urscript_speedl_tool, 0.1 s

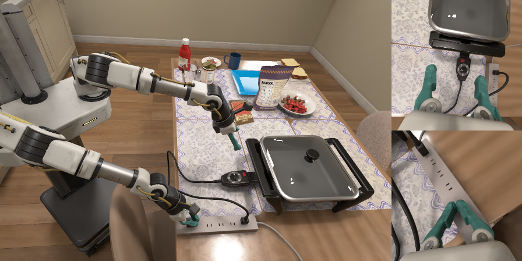R 60 729 303, 64 75 -19, -28 0 -96, 0. L 189 555 526, 55 83 -2, -4 0 -100, 72. Camera 773, 6 71 70, 100 -9 0

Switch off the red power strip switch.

speedl(in_tool([0.000, 0.000, 0.000, 0.00, 0.00, 0.00]), a=5) # right
rq_move(255) # right
speedl(in_tool([0.000, 0.000, 0.000, 0.00, 0.00, 0.00]), a=5) # left
rq_move(0) # left
